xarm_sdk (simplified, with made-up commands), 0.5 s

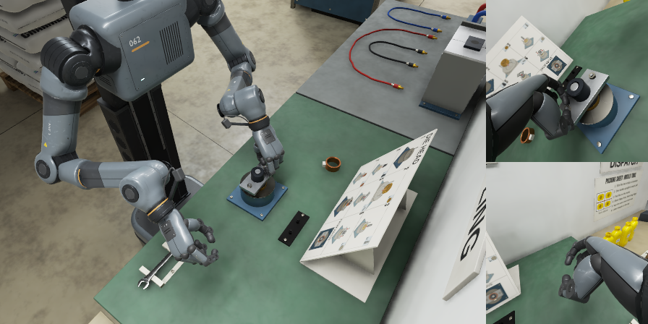R 570 -283 183, 51 50 -70, 71 -70 1, 9, tips 17 28 108, 26 64 109, 6 44 75, -13 40 66. L 476 48 92, 0 2 -100, -95 30 0, 1, tips 18 -34 107, 25 -59 107, 6 -44 72, -13 -40 64. Base. Camera 871 -518 918, -43 49 -76, 78 63 -3
right.set_servo_cartesian([569.6, -282.5, 183.3, 179.3, -45.4, 45.8])
right.set_gripper_position(81)
right.move_thumb(17.2, 28.2, 107.6)
right.move_index(25.5, 64.1, 108.6)
right.move_middle(5.6, 43.6, 74.7)
right.move_ring(-13.1, 40.0, 66.3)
left.set_servo_cartesian([475.9, 48.4, 92.1, 179.8, 1.4, -107.3])
left.set_gripper_position(7)
left.move_thumb(18.0, -34.0, 106.6)
left.move_index(25.1, -59.1, 107.5)
left.move_middle(5.6, -43.6, 71.5)
left.move_ring(-13.2, -40.3, 63.5)
base.move(0.0, 0.0, 0.0)

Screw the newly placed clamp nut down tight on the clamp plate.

right.set_servo_cartesian([570.5, -282.1, 182.9, 179.3, -45.3, 45.7])
right.set_gripper_position(77)
right.move_thumb(17.3, 28.4, 107.5)
right.move_index(25.2, 64.2, 108.5)
right.move_middle(5.6, 44.2, 74.3)
right.move_ring(-13.1, 40.0, 66.4)
left.set_servo_cartesian([478.5, 48.7, 90.2, 180.0, 0.6, -120.6])
left.set_gripper_position(55)
left.move_thumb(18.0, -29.7, 106.7)
left.move_index(25.1, -61.7, 107.5)
left.move_middle(5.6, -43.6, 72.6)
left.move_ring(-13.2, -40.3, 64.6)
base.move(0.1, 0.0, 0.0)
